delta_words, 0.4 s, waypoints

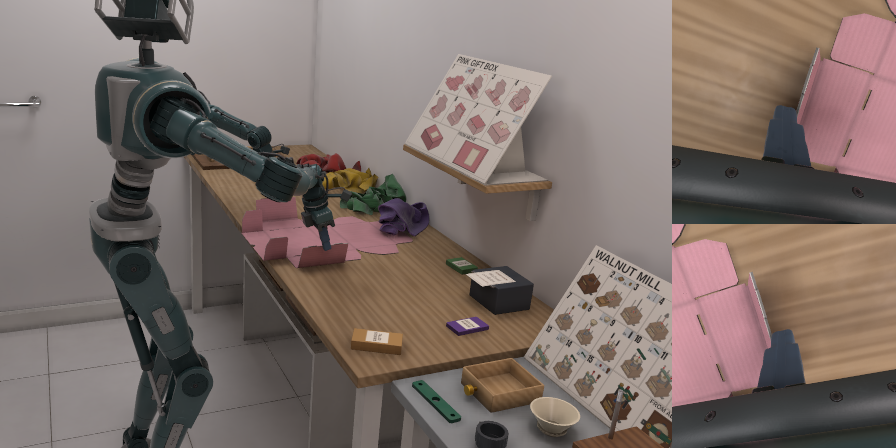R 13 709 1788, 26 96 10, 34 1 -94, 0. L -167 709 2207, 24 96 11, 45 -1 -89, 0. Base. Camera 1586, 2 34 94, 100 -6 0

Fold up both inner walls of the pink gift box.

R left 4 down 7 away 14 tipnear 3 ccw 3 tipleft 7 L right 7 down 7 near 12 tipnear 4 cw 3 tipleft 7 B500500500
